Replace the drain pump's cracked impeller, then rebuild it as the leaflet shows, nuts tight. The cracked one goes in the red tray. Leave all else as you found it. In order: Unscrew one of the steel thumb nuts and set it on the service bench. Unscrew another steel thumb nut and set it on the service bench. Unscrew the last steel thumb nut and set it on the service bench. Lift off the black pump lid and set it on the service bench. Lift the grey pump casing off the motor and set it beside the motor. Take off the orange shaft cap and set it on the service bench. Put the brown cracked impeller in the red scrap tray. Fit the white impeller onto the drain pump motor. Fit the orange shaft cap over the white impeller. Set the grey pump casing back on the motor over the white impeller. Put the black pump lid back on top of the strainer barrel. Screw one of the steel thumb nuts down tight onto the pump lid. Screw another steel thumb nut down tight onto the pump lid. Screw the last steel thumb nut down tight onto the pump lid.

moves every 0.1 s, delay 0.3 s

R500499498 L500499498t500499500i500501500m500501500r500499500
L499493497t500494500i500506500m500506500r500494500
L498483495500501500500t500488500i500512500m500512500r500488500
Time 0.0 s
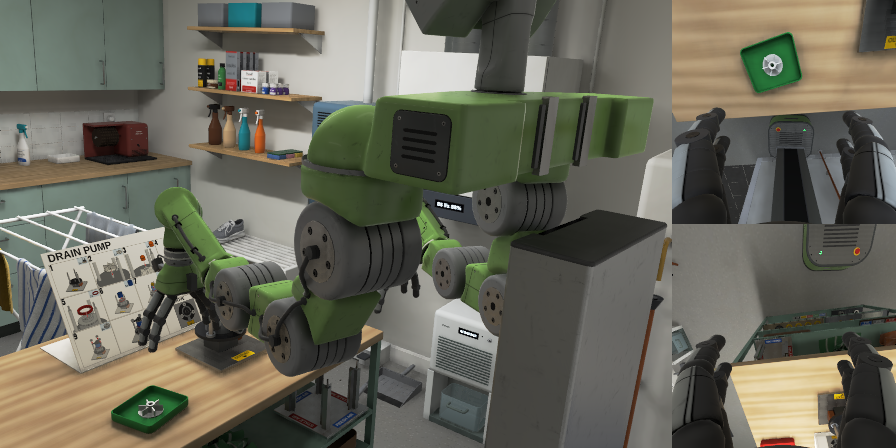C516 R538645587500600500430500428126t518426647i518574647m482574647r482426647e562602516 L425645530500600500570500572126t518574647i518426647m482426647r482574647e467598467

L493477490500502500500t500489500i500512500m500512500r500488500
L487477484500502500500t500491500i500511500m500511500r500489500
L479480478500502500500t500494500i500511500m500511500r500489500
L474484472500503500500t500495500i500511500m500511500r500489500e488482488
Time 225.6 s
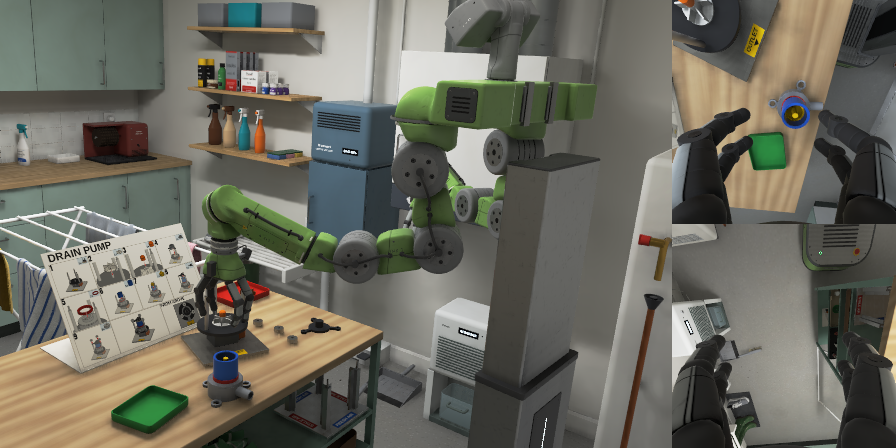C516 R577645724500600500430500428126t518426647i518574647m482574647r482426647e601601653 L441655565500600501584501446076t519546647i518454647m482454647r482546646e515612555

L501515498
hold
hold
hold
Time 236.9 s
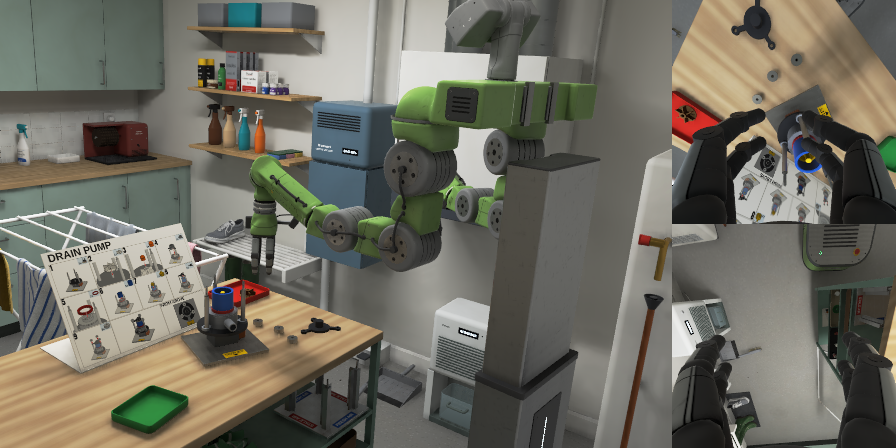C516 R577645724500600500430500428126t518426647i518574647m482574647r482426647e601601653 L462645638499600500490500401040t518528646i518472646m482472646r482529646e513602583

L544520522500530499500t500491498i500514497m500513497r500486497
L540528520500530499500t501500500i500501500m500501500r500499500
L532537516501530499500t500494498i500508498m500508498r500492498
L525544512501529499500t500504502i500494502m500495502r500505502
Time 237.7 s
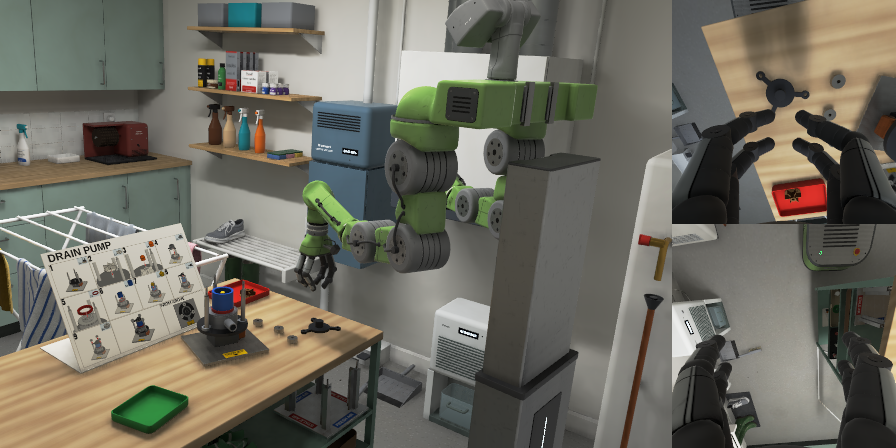C516 R577645724500600500430500428126t518426647i518574647m482574647r482426647e601601653 L493669655500600499415499447028t518522646i518478646m482479646r482521646e526612586

L500516499501509500500r500501500
hold
hold
hold
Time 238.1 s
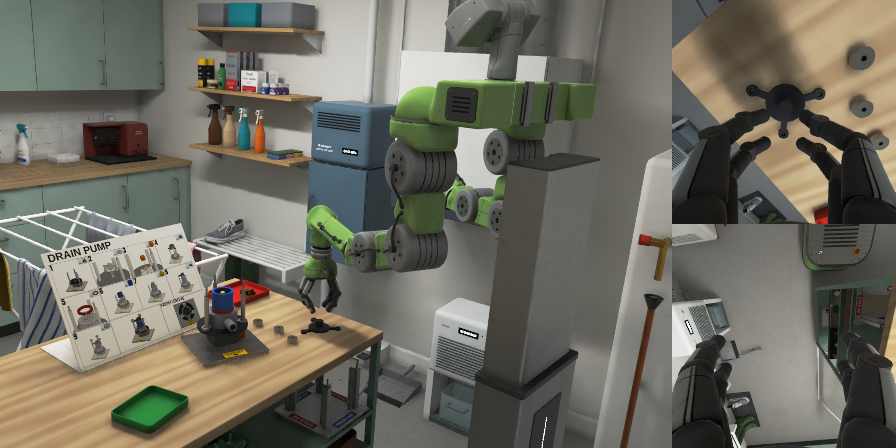C516 R577645724500600500430500428126t518426647i518574647m482574647r482426647e601601653 L495683656500600499404500471032t519524646i518476647m482477647r482524647e527616586

hold
hold
hold
L499500498
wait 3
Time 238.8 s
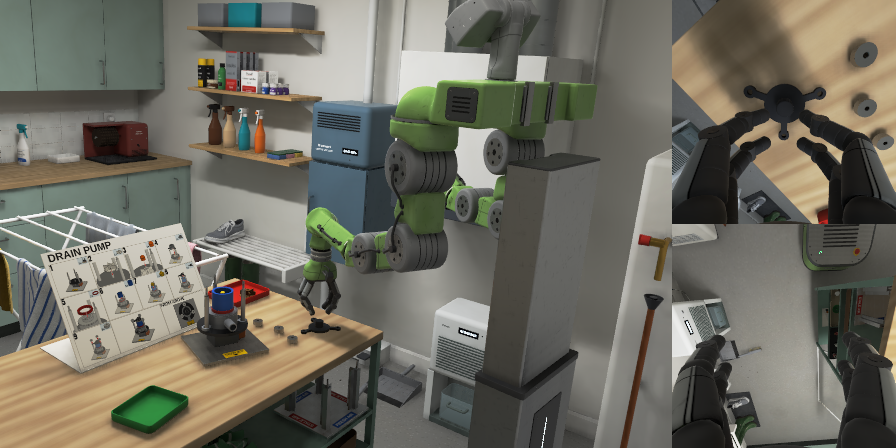C516 R577645724500600500430500428126t518426647i518574647m482574647r482426647e601601653 L495683656500600500405500470032t519524646i518476647m482477647r482524647e527616585

L500510499
L500520500
L500521500e498503503
L500515499
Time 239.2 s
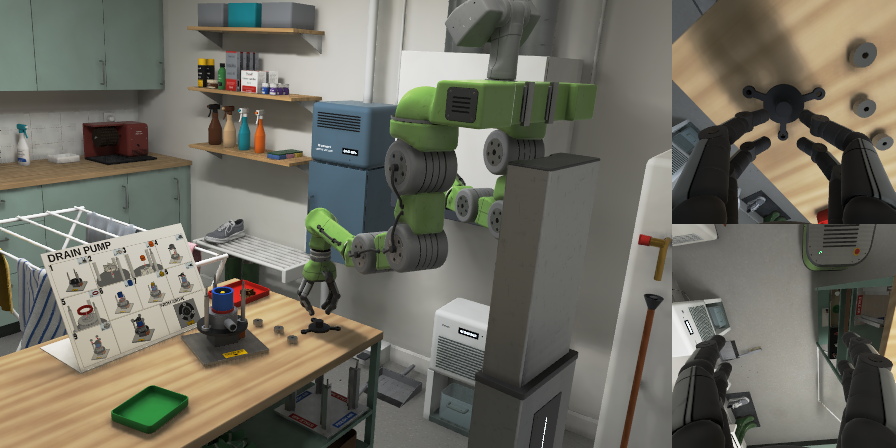C516 R577645724500600500430500428126t518426647i518574647m482574647r482426647e601601653 L494684656500600500405500470032t519524646i518476647m482477647r482524647e527617586

L500507498
hold
hold
L500499499t500498500i500503500m500503500r500497500
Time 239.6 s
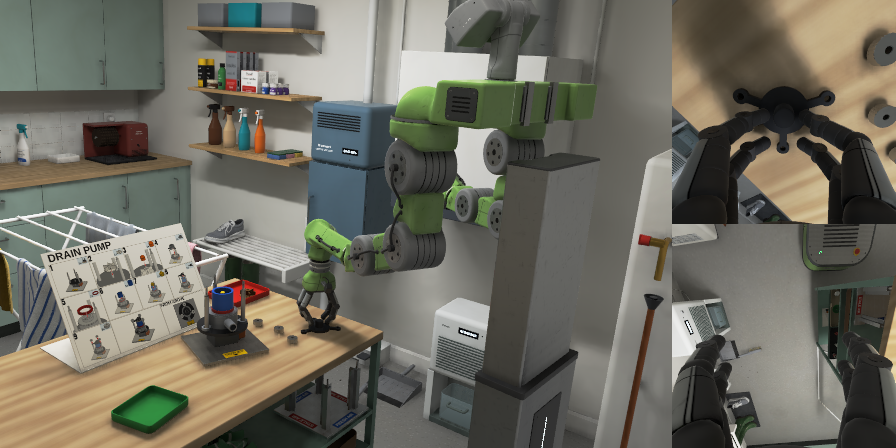C516 R577645724500600500430500428126t518426647i518574647m482574647r482426647e601601653 L494692656500600499405500470032t519524646i518476647m482477647r482524647e526618586

Lt500496500i500505500m500505500r500495500
Lt500496500i500505500r500495500
Lt500496500i500505500m500505500r500494500
Lt500496500i500505500m500505500r500494500
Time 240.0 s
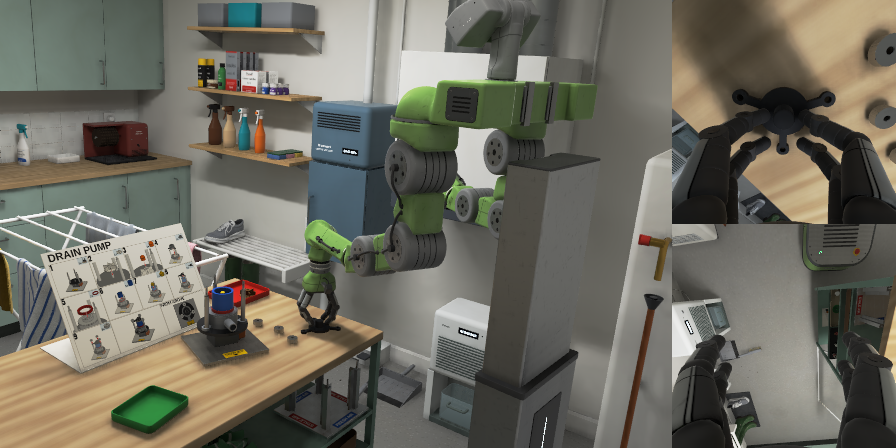C516 R577645724500600500430500428126t518426647i518574647m482574647r482426647e601601653 L494691656500600500405500470028t519522646i518478647m482479647r482522647e526618586

Lt500496500i500505500m500505500r500494500
Lt500501500i500500499m500505500r500494500
Li500500499m500505500r500494500
Lm500505500r500494500
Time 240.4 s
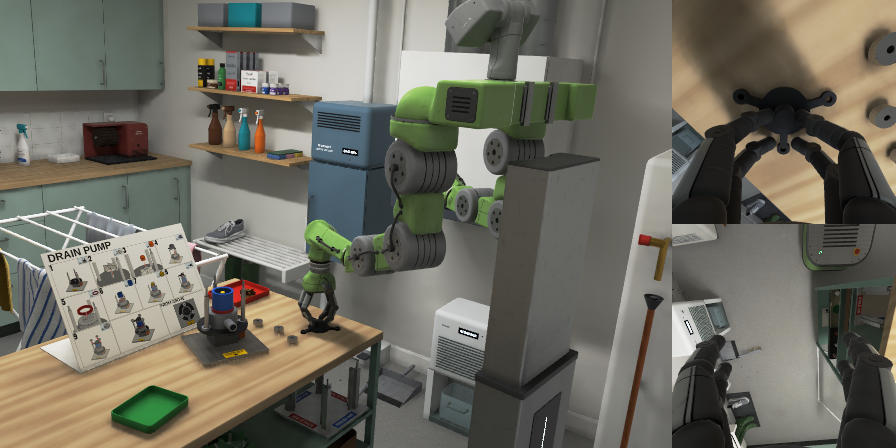C516 R577645724500600500430500428126t518426647i518574647m482574647r482426647e601601653 L494691656500600500405500470021t519518647i518482647m482484647r482515647e526618586

Lm500505500r500494500
Lm500505500r500494500
Lm500505500
Lt500497499i500505499m500504498r500495498
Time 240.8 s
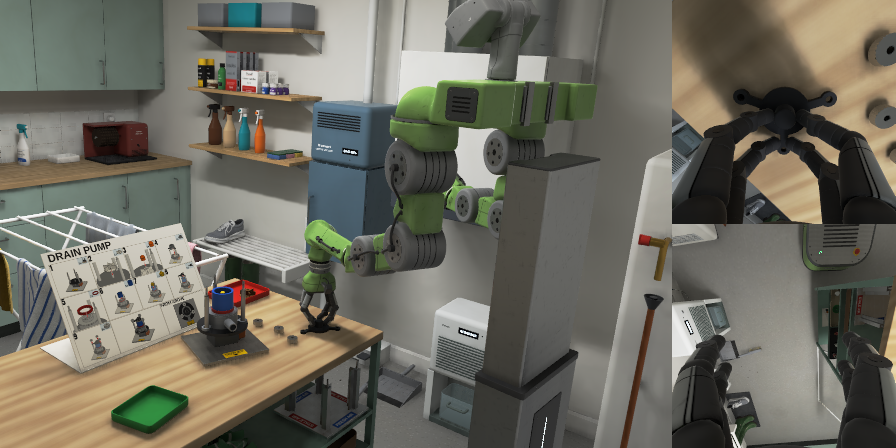C516 R577645724500600500430500428126t518426647i518574647m482574647r482426647e601601653 L494691656500600500405500470023t519520647i518481647m482491647r482507647e526618586

Lt500489496i500515495m500513493r500486492
Lt500483494i500523491m500521488r500478487
Lt500485494i500521491
L500498499
L500492499t500486494i500522490r500479488
L500484498500499500500t500485494m500521489
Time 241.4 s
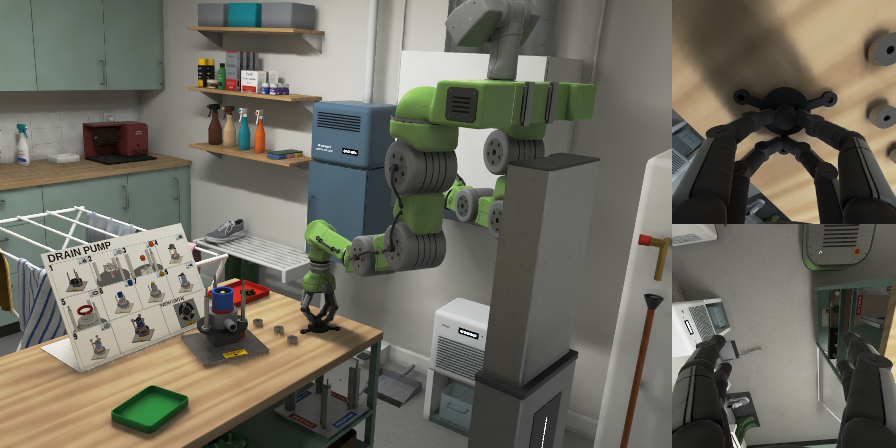C516 R577645724500600500430500428126t518426647i518574647m482574647r482426647e601601653 L494691656500600500405500470018t519517646i518484646m482494646r482504646e526618586

L499472498500498500500
L498462497500497500500i500523490m500522488r500478487
L495454497500497500500t500484493i500524489r500477486
L492451495500497499500
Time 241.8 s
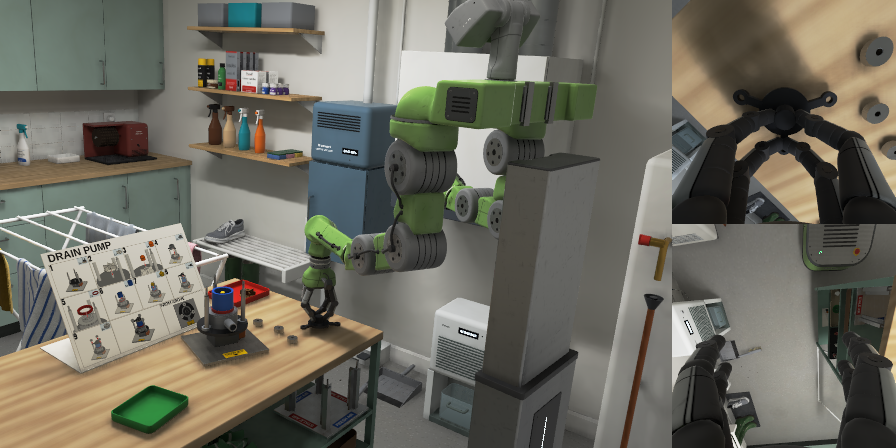C516 R577645724500600500430500428126t518426647i518574647m482574647r482426647e601601653 L494685656500600500405500469018t519517646i518484646m482494646r482504646e527617586

L488450493500497499500
L483452490499496500500
L477456488499496500500e489474502
L471460485499497500500
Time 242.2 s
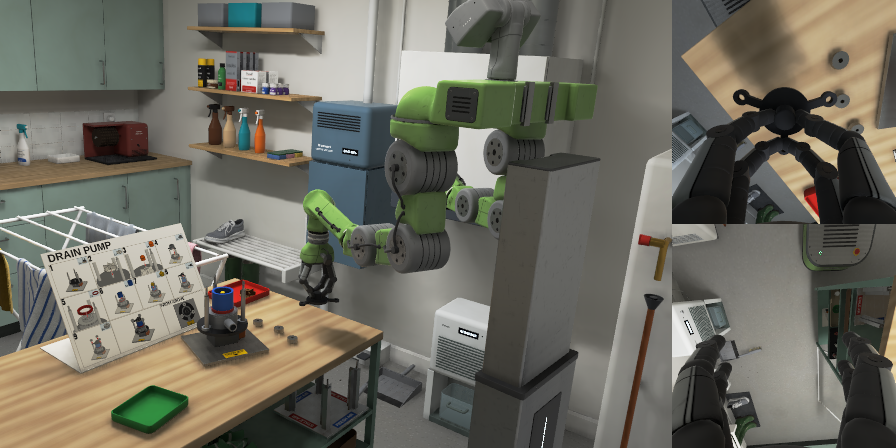C516 R577645724500600500430500428126t518426647i518574647m482574647r482426647e601601653 L491664654500600501407500465017t519517646i518484646m482494646r482504646e525610585

L465467482499497500500
L461474480499497500500
L457482478500496500500
L455489477500496500500
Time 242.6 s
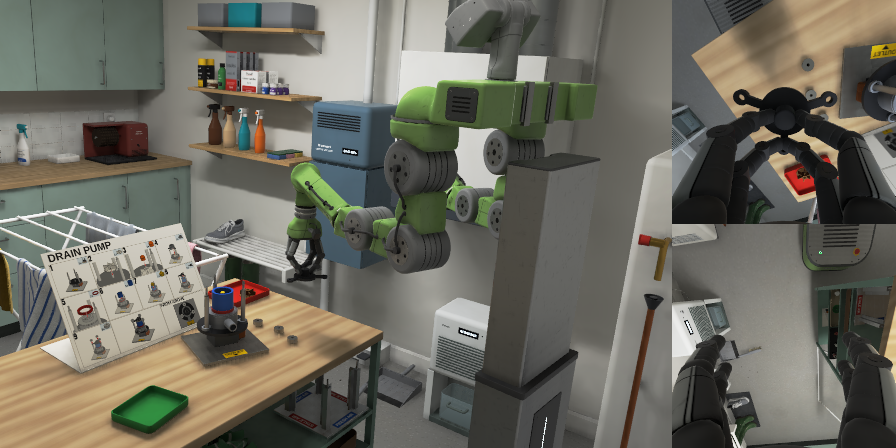C516 R577645724500600500430500428126t518426647i518574647m482574647r482426647e601601653 L479648649500600500408500460017t519517646i518484646m482494646r482504646e520600585

L454495476500497500500
L454498476500497500500
L454499477500497501500
L454500477499496501500
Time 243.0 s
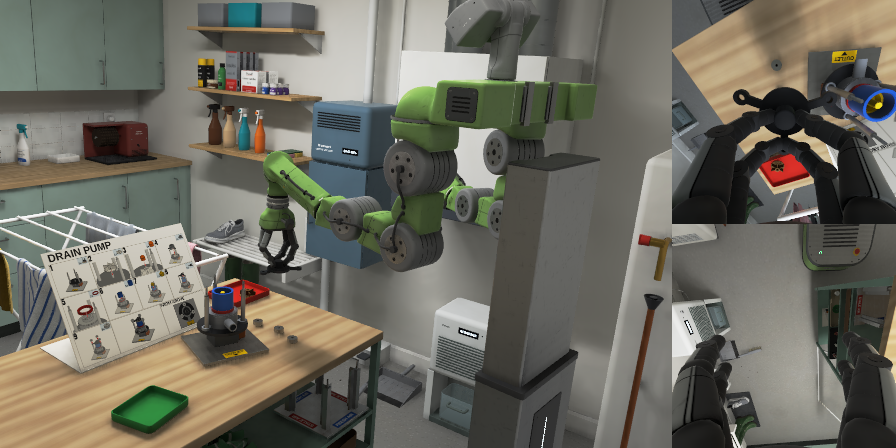C516 R577645724500600500430500428126t518426647i518574647m482574647r482426647e601601653 L457643639501600500411501455017t519517646i518484646m482494646r482504646e511595584

L456501477500496501500e473491499
L459502479500497501500
L468503483500498501500
L477503488500498501500
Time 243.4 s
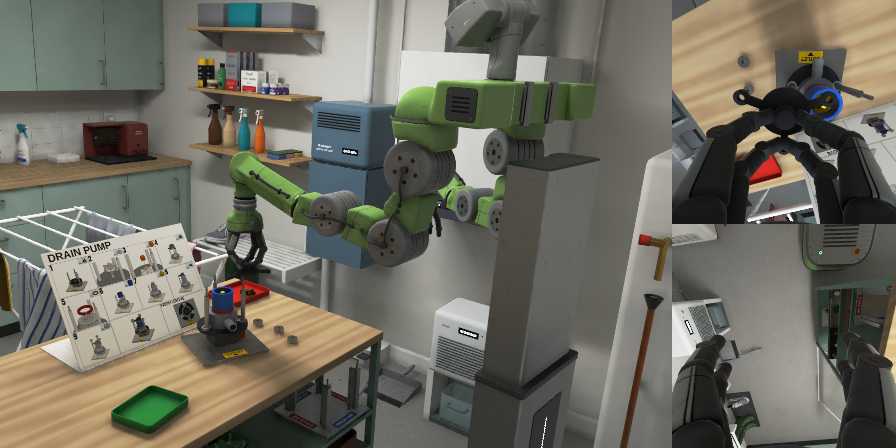C516 R577645724500600500430500428126t518426647i518574647m482574647r482426647e601601653 L439643630501600500413501450017t519517646i518484646m482494646r482504646e500592584

L489502493
hold
hold
hold
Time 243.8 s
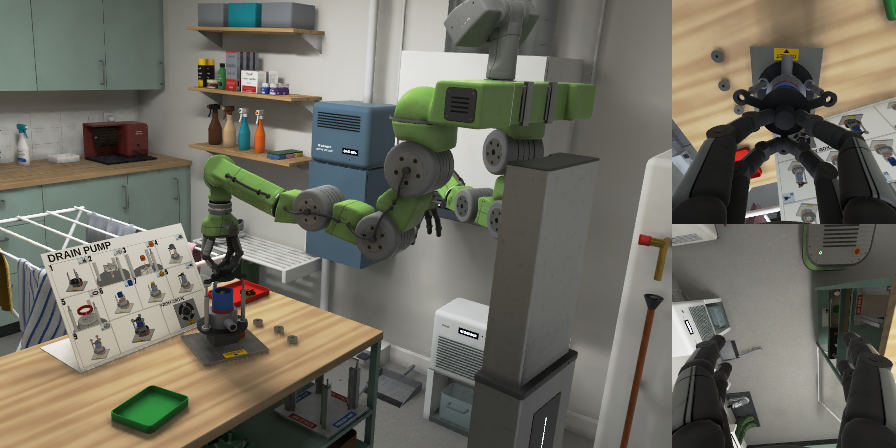C516 R577645724500600500430500428126t518426647i518574647m482574647r482426647e601601653 L428645625501600500415501448017t519517646i518484646m482494646r482504646e493590583

hold
hold
hold
hold
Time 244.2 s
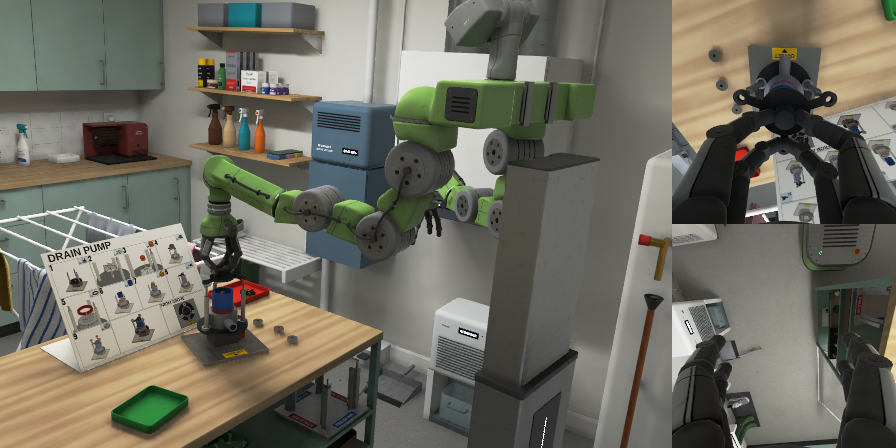C516 R577645724500600500430500428126t518426647i518574647m482574647r482426647e601601653 L429644625500600500415500448017t519517646i518484646m482494646r482504646e493591583

hold
L502499500
hold
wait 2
L502500499500501500500
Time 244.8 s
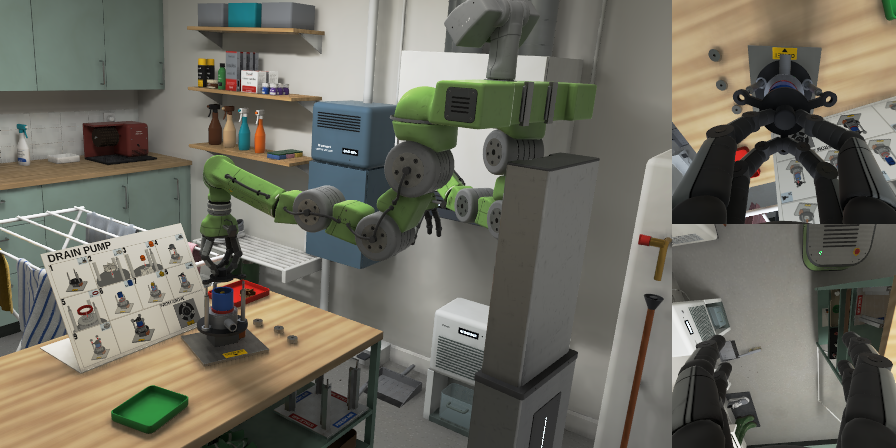C516 R577645724500600500430500428126t518426647i518574647m482574647r482426647e601601653 L429644626500600500415500448017t519517646i518484646m482494646r482504646e493591583

hold
L502502498
L501503498
L501504499
L501504499
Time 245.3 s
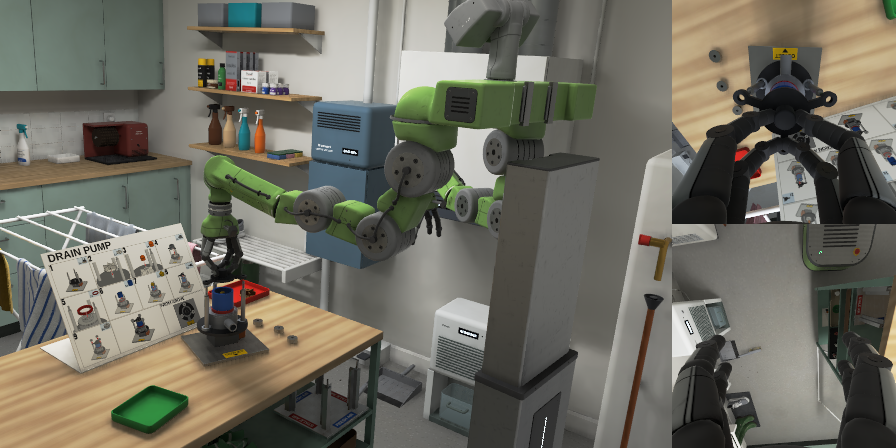C516 R577645724500600500430500428126t518426647i518574647m482574647r482426647e601601653 L429645626500600500414500449017t519517646i518484646m482494646r482504646e493591583

L501504499
L501505499
L501507499
L501509499
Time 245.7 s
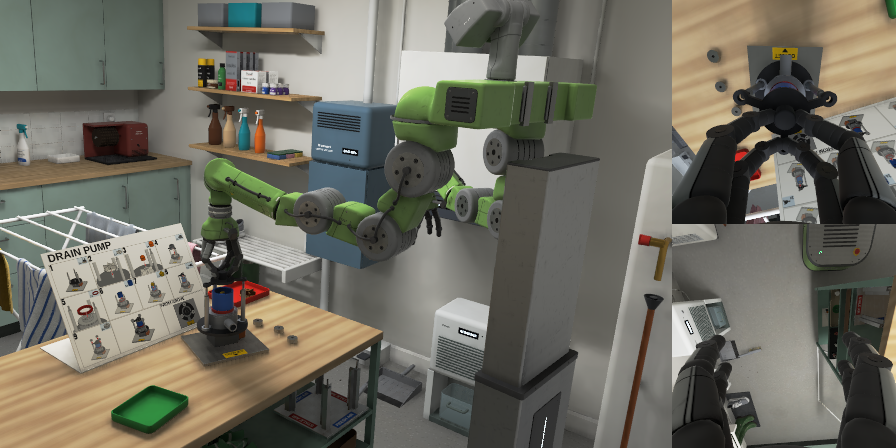C516 R577645724500600500430500428126t518426647i518574647m482574647r482426647e601601653 L429647625500600500414500449017t519517646i518484646m482494646r482504646e493592583

L501511499
L501511499
L501506499
hold
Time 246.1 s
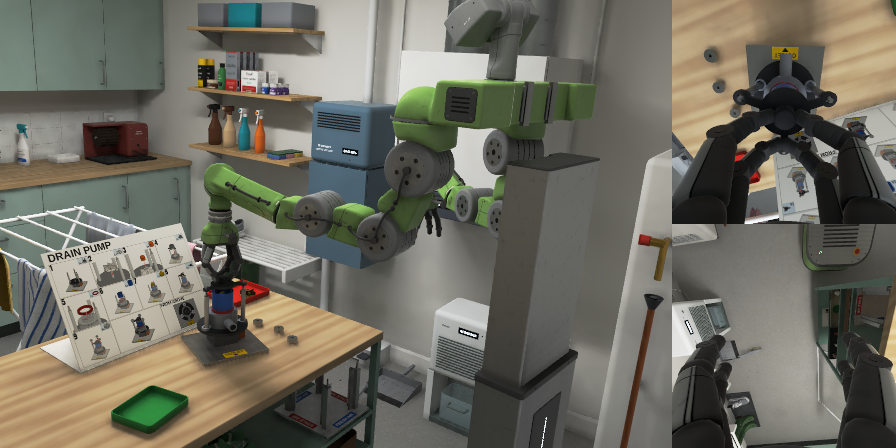C516 R577645724500600500430500428126t518426647i518574647m482574647r482426647e601601653 L429651626500600500414500449017t519517646i518484646m482494646r482504646e494595583

hold
Lt500488495i500518492m500517491r500482490
Lt500496499i500507498m500506498r500494498
Lt500501500i500499500m500499500r500501500
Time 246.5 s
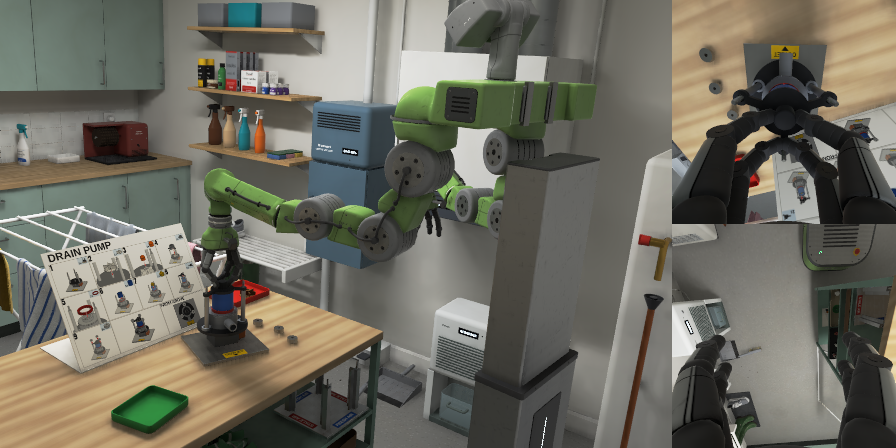C516 R577645724500600500430500428126t518426647i518574647m482574647r482426647e601601653 L429653626500600500414500449020t519519646i518482646m482492646r482506647e494596583

Lt500501500i500499500m500499500r500501500
Lt500501500i500498500m500498500r500501500
Lt500502500i500498500r500502500
L501500499t500506500i500494500m500493500r500507500
Lt500507500i500494500m500487500r500517500
Lt500504500i500494500r500521499
Li500495500r500513500
L501498499i500496500m500496500r500504500
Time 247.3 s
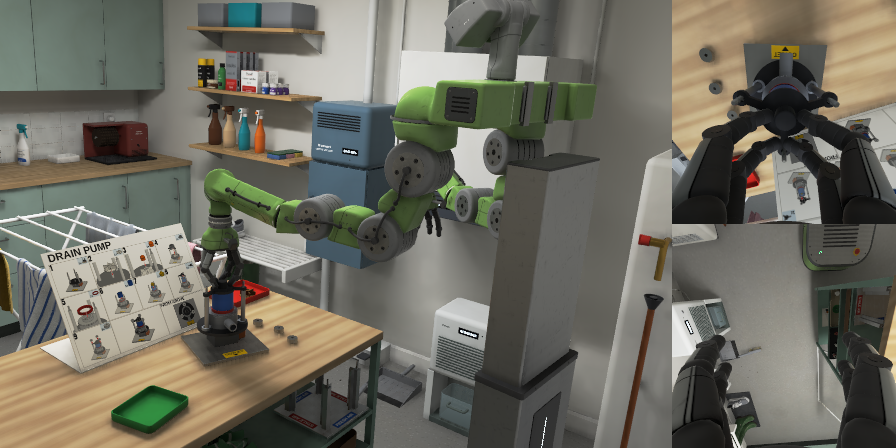C516 R577645724500600500430500428126t518426647i518574647m482574647r482426647e601601653 L429653625500600500414500449032t519526646i518478646m482483646r482516646e494596583

L501492499i500499500m500499500r500501500
L501485499t500493498i500511498m500510497r500490498
L501478499t500487496i500521494m500519493r500482494
L502475499t500499501i500501501m500497501r500500501
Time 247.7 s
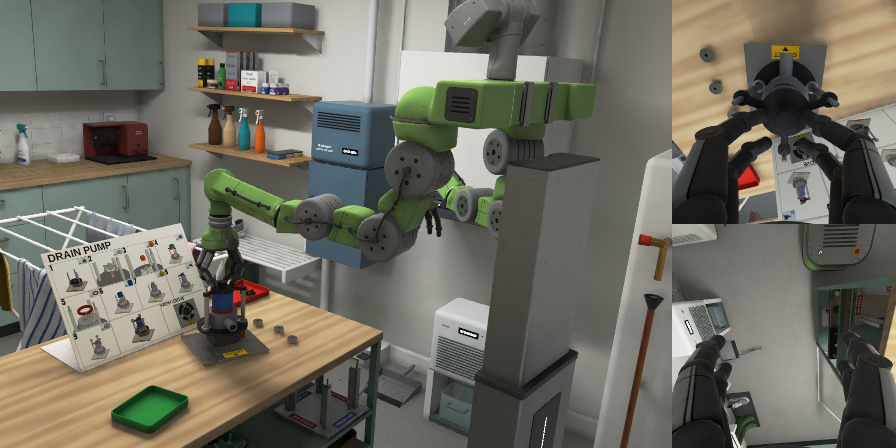C516 R577645724500600500430500428126t518426647i518574647m482574647r482426647e601601653 L429651626500600500414500449035t519526646i518474646m482478646r482524646e494595583

L509482503500499500500
L517491507500497500500
L529496512500495500500m500495501
L539498517500494500500
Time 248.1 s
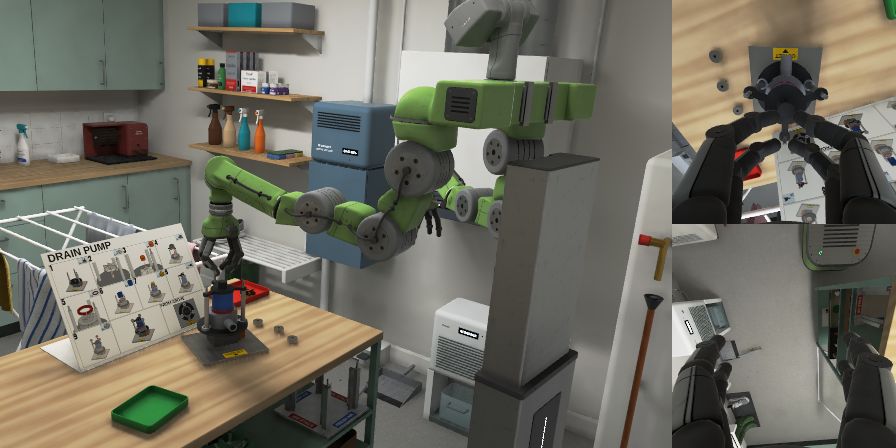C516 R577645724500600500430500428126t518426647i518574647m482574647r482426647e601601653 L431643626500600500414500448024t519521646i518482646m482482646r482519645e494591583

L545500520500492499500e525506503
L545503520500492499500
L542513518500492499500
L536525516500492499500
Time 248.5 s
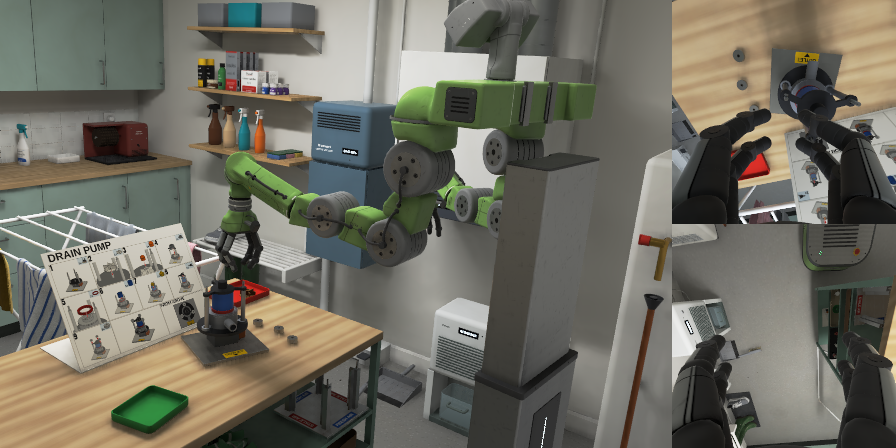C516 R577645724500600500430500428126t518426647i518574647m482574647r482426647e601601653 L446643633500600500420500441030t519523647i518477647m482477647r482522647e504594584

L528536512500492499500
L521543509500492500500
L515548506500492500500
L511550503501492500500
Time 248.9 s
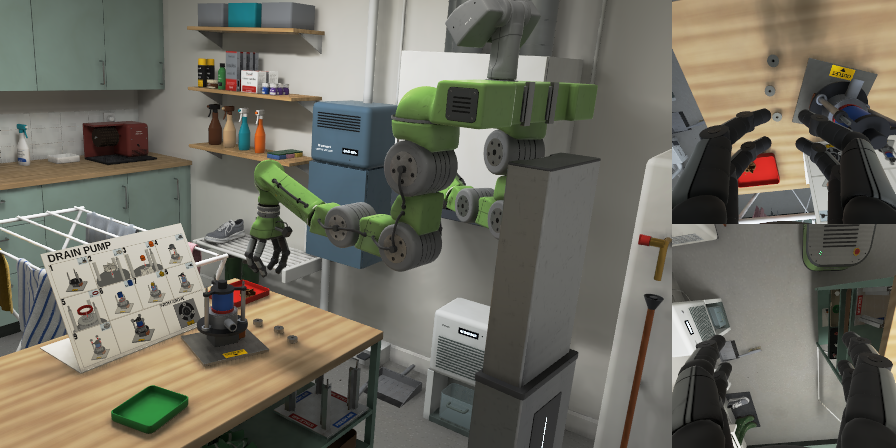C516 R577645724500600500430500428126t518426647i518574647m482574647r482426647e601601653 L461652640500600500427500431030t519523647i518477647m482477647r482522647e513603584

L507549501501492500500
L505547500501492500500
L502537500501494500500e501511500
L501527499501496500500
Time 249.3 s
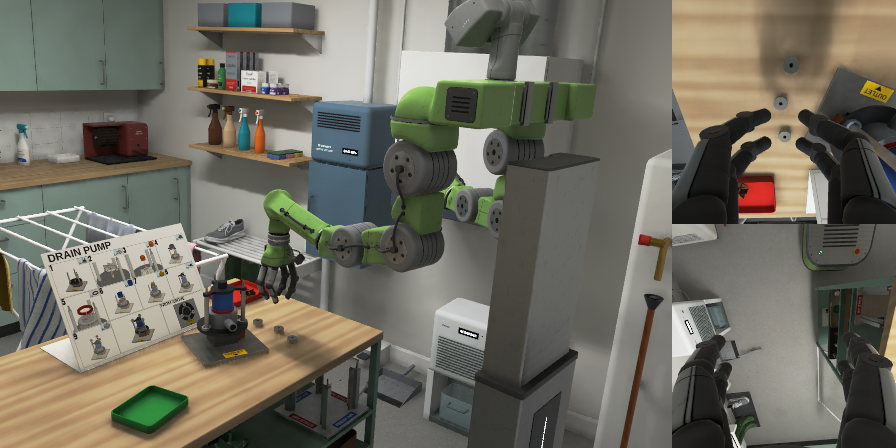C516 R577645724500600500430500428126t518426647i518574647m482574647r482426647e601601653 L467674642500600499436499423030t519523647i518477647m482477647r482523647e516614583

L500513499501497501500
hold
hold
L500499499
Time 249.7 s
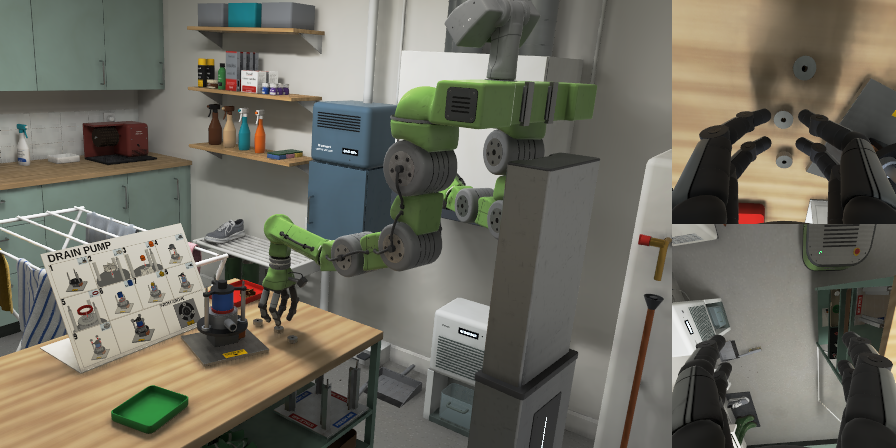C516 R577645724500600500430500428126t518426647i518574647m482574647r482426647e601601653 L467686643500600499442499418030t519523647i518477647m482477647r482523647e516618583

hold
hold
hold
hold
L501508499t500494500i500505500m500505500r500495500
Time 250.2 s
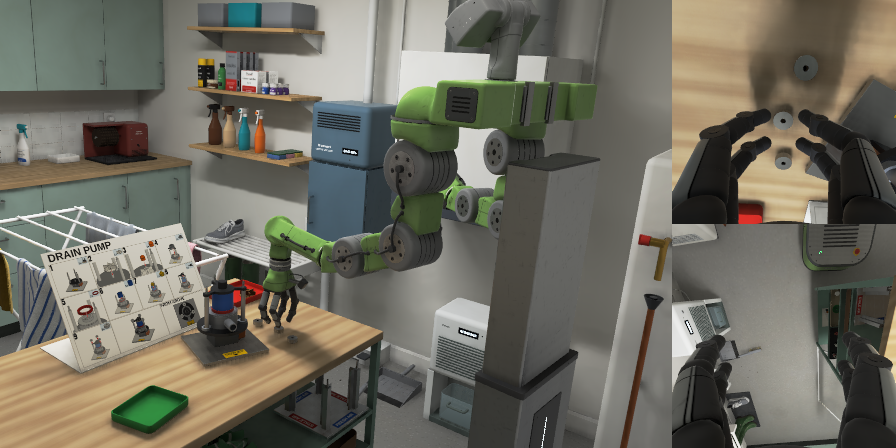C516 R577645724500600500430500428126t518426647i518574647m482574647r482426647e601601653 L467686643500600500442500418030t519523647i518477647m482477647r482523647e516618583

L502516499
L501516499t500494500i500505500m500505500r500495500
L501512499t500498500i500502500m500502500r500498500
L501507498t500495498i500507498m500507498r500493498
Lt500498500i500502500m500502500r500498500
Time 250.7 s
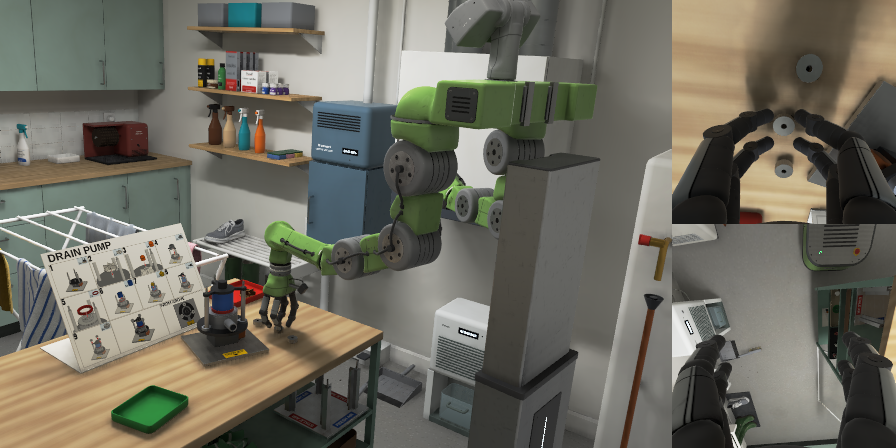C516 R577645724500600500430500428126t518426647i518574647m482574647r482426647e601601653 L467691643500600499442500418020t519517647i518482647m482482647r482518647e516619584

Lt500495498i500507498m500506498r500494498
Lt500490496i500514494m500514494r500486494
L500499499t500499501i500501501m500501501r500499501
Lt500500502i500500502m500500502r500500502
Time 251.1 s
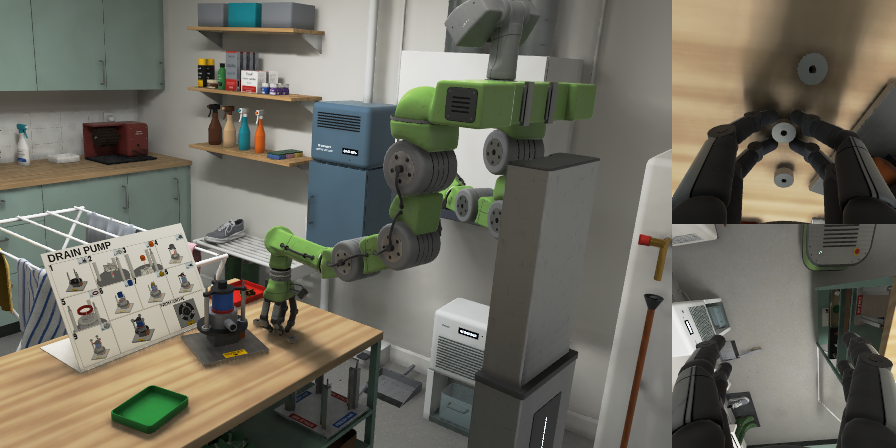C516 R577645724500600500430500428126t518426647i518574647m482574647r482426647e601601653 L467693643500600500442500418009t519512645i518488645m482487645r482513645e516620583

Lt500500502i500499503m500498503r500502503
Lt500496500i500503501m500502501r500498501
Lt500496500i500504500m500504500r500496500
Lt500496500i500505500m500504500r500496500
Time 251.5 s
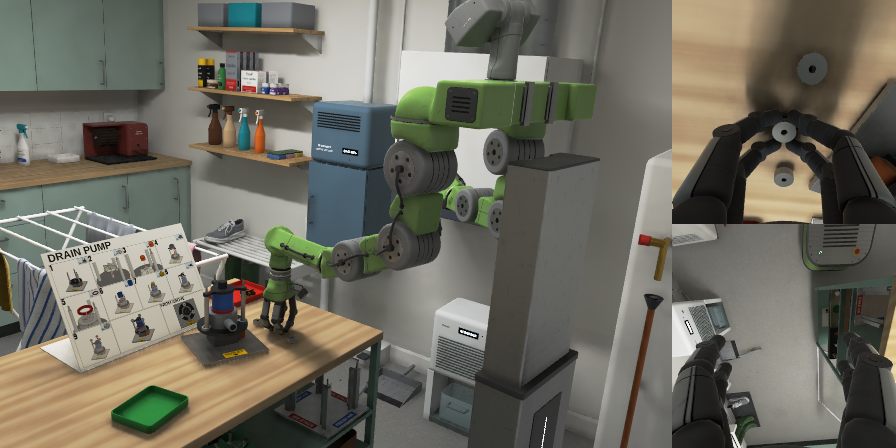C516 R577645724500600500430500428126t518426647i518574647m482574647r482426647e601601653 L467693643500600500442500418003t519510646i518490646m482490646r482510646e516620583

Lt500496500m500505500r500495500
Lt500497499i500505498m500505498r500495498
Lt500492496i500513494m500512495r500488495
Lt500487494i500519490m500518491r500482491
L500498499
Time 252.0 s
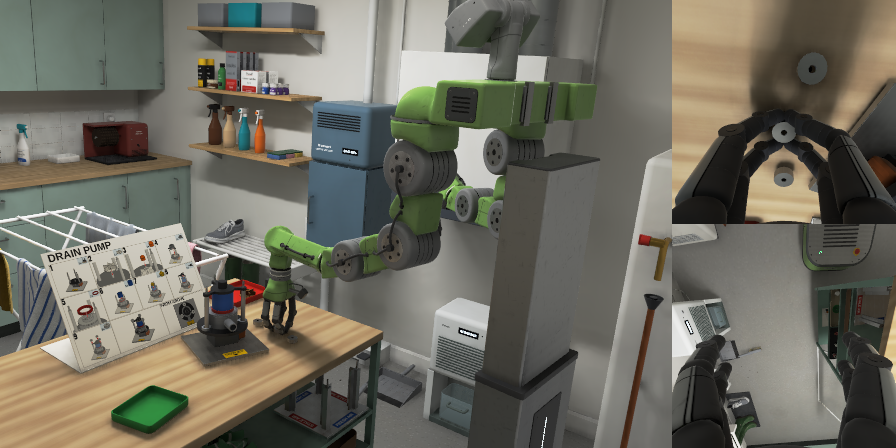C516 R577645724500600500430500428126t518426647i518574647m482574647r482426647e601601653 L467693643500600500442500418000t519507647i518493648m482493647r482507647e516620583

L500492499500498500500m500513493
L500484499500493500500
L500472499500483500500
L499462498500472500500
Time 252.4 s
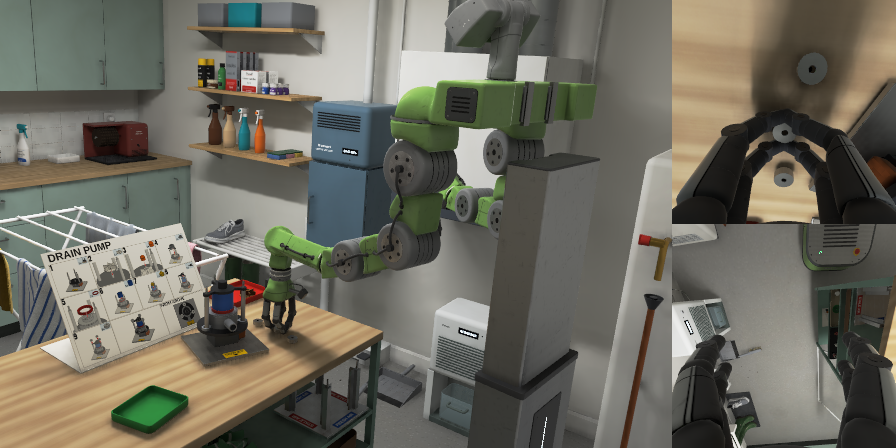C516 R577645724500600500430500428126t518426647i518574647m482574647r482426647e601601653 L467693643500600500443500418000t520503646i518497645m482498645r482503645e516620583

L498454498500465500500
L495450498500461499500
L492449497500459499500
L488450496500459500500
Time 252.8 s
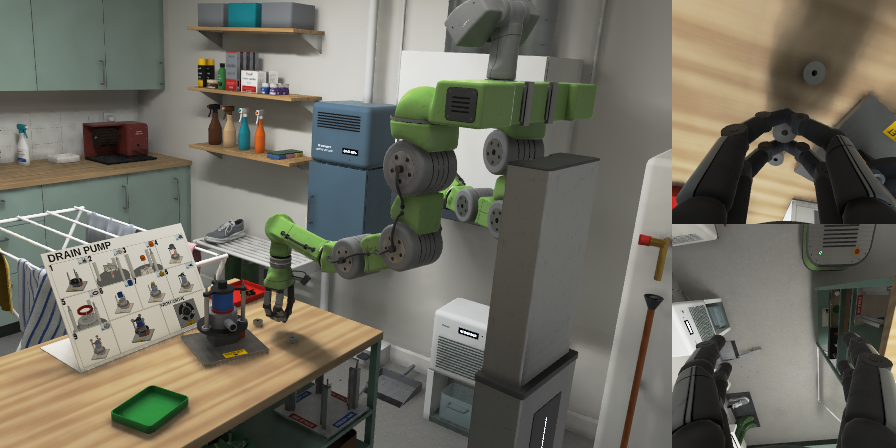C516 R577645724500600500430500428126t518426647i518574647m482574647r482426647e601601653 L467677643499600500477500403000t520503646i518497645m482497645r482503645e516617583

L482453495499459500500
L477456494499459499500e481474510
L470464492500461499500
L464474491500463500500
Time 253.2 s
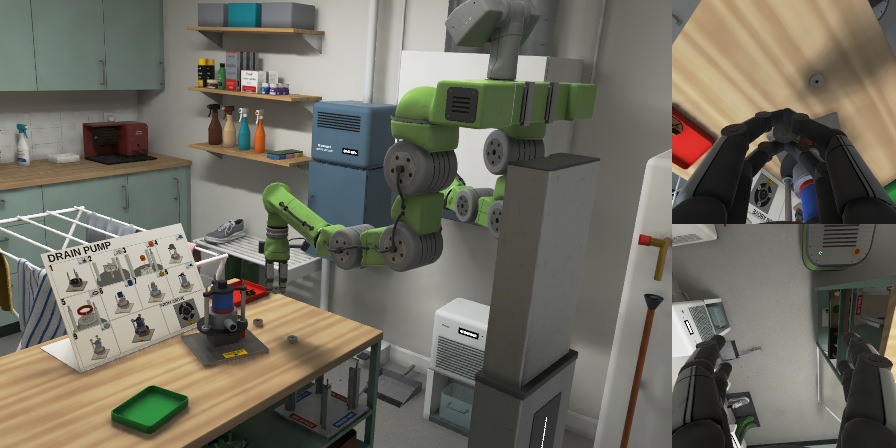C516 R577645724500600500430500428126t518426647i518574647m482574647r482426647e601601653 L463658642499600501529501404000t520503646i518497645m482498645r482503645e512610585

L458486489500463500500
L454493488500461500500
L453498487500462500500
L455501488500464501500
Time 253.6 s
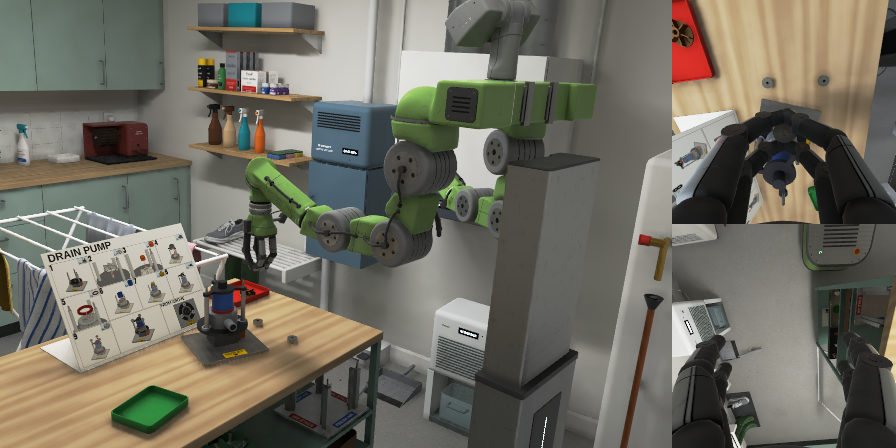C516 R577645724500600500430500428126t518426647i518574647m482574647r482426647e601601653 L449645639500600500577500436000t520503646i518497645m482498645r482503645e501602588

L465503490500471501500
L477504493501479502500
L489503496501489502500
hold
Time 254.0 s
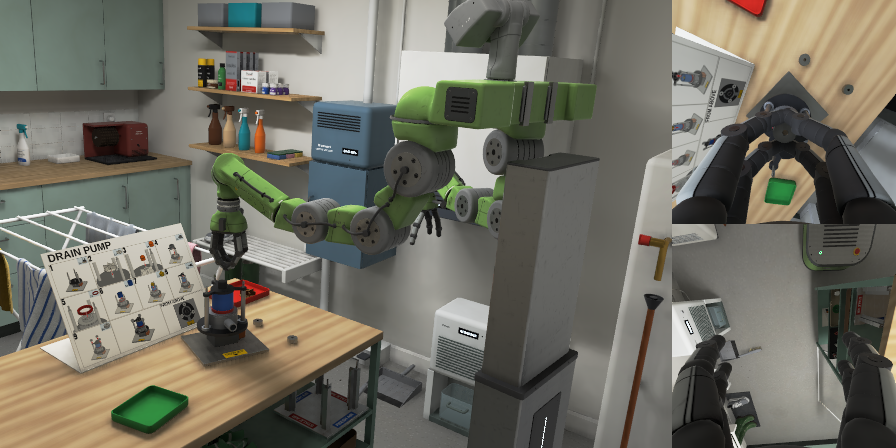C516 R577645724500600500430500428126t518426647i518574647m482574647r482426647e601601653 L429645635501600499599499486000t520503646i518497645m482498645r482503645e488598590

L502499499500500501500
L502499499
hold
hold
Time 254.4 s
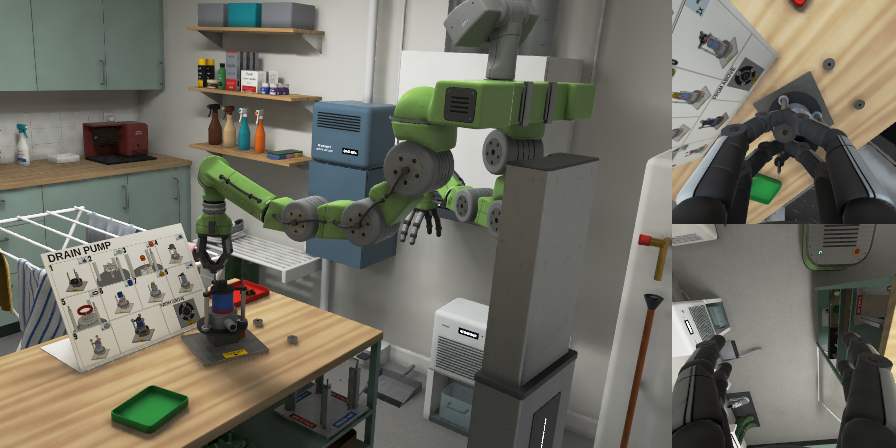C516 R577645724500600500430500428126t518426647i518574647m482574647r482426647e601601653 L424646633500600500600500501000t520503646i518497645m482498645r482503646e487599590

hold
hold
L501499499
L500500499
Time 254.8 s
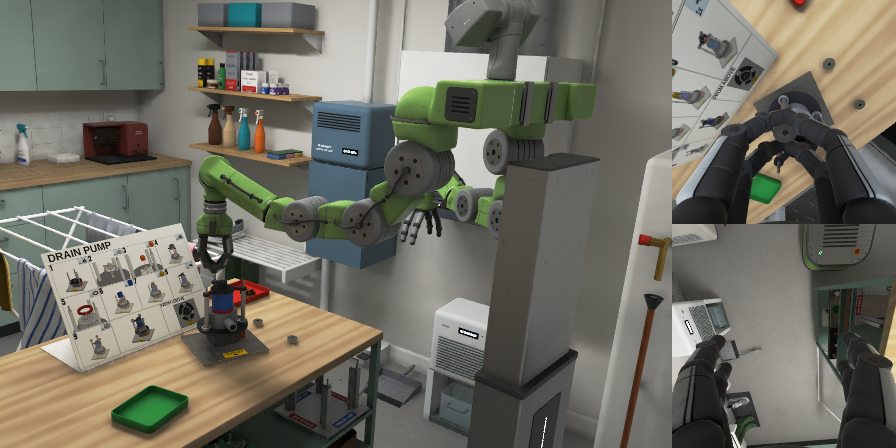C516 R577645724500600500430500428126t518426647i518574647m482574647r482426647e601601653 L424646633500600500600500500000t520503646i518497645m482498645r482504646e487599590

L500502499
L501504498
L501505498
L501505499
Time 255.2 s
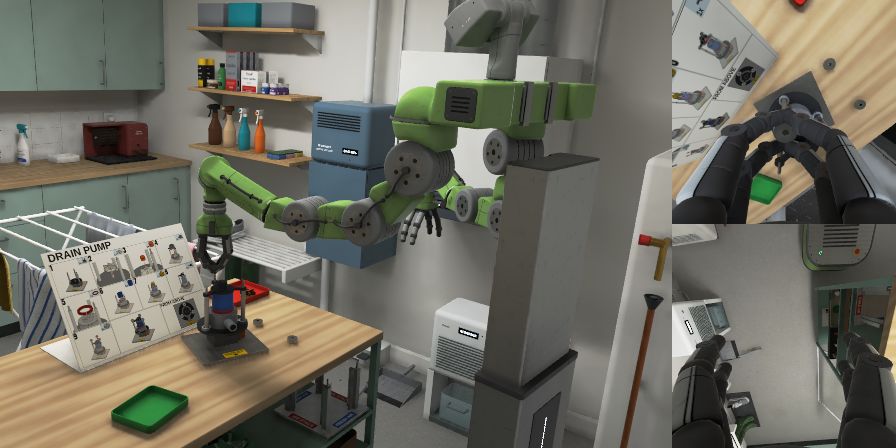C516 R577645724500600500430500428126t518426647i518574647m482574647r482426647e601601653 L424647634500600500600500500000t520504646i518497645m482498645r482504646e486599590

L501506499
L501507499
L502507499
L502506499501504500500i500515493
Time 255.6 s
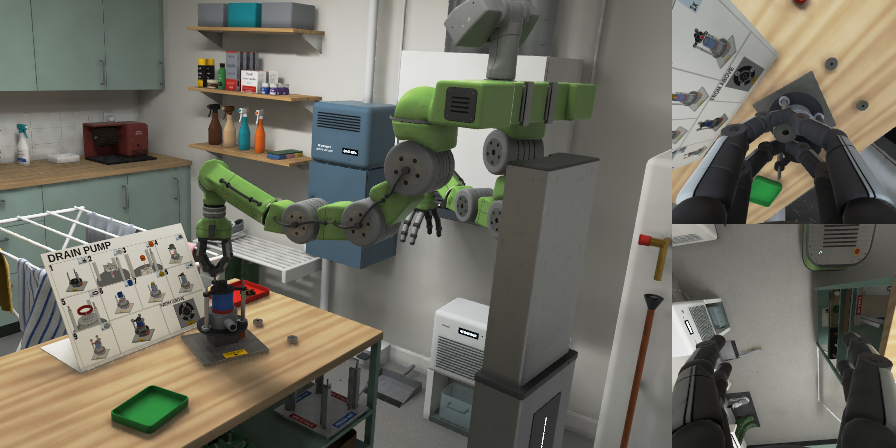C516 R577645724500600500430500428126t518426647i518574647m482574647r482426647e601601653 L424650633500600500600500500000t520504646i518497645m482498645r482504646e487600590

L502504499500523500500
L502501499500543500500e500491501
L502501500500553500500
L502501499500556500500
